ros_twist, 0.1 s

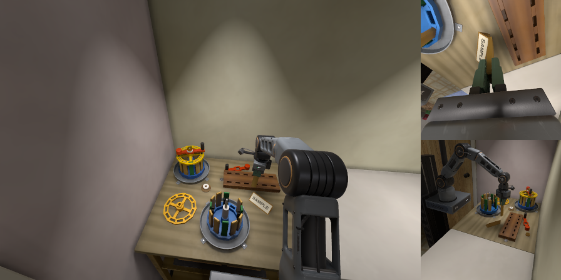R 571 8 191, 2 0 -100, 96 -28 2, 8. Base. Camera 27 177 769, 80 10 -59, 12 -99 0

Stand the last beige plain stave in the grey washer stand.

twist: {linear: {x: -0.153, y: 0.161, z: 0.000}, angular: {x: 0.01, y: 0.01, z: -0.27}}
gripper: {position: 0.000}
cmd_vel: {linear: {x: 0.000, y: 0.000}, angular: {z: 0.00}}
